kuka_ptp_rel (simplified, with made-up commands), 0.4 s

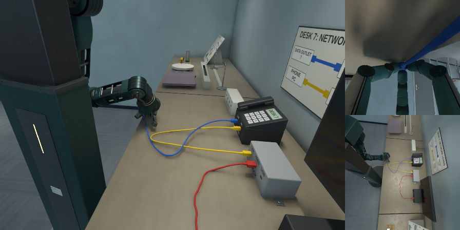R joints 81 -20 130 38 -92 -166, 252 -105 18, 50 54 -68, -41 84 36, 10, tips 0 -14 151, 15 9 152, -7 4 152. Torso joints 622. Base. Camera -477 -518 434, 84 30 -46, 35 -94 3

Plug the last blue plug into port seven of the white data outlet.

PTP_REL {A1 -0.45, A2 1.04, A3 4.00, A4 -0.40, A5 -3.48, A6 3.67}
GRIP(0.0)
SET_thumb({thumb_x 0.0, thumb_y 1.1, thumb_z -0.6})
SET_index({index_x -0.2, index_y -0.2, index_z 0.0})
SET_middle({middle_x 1.1, middle_y -0.5, middle_z -0.8})
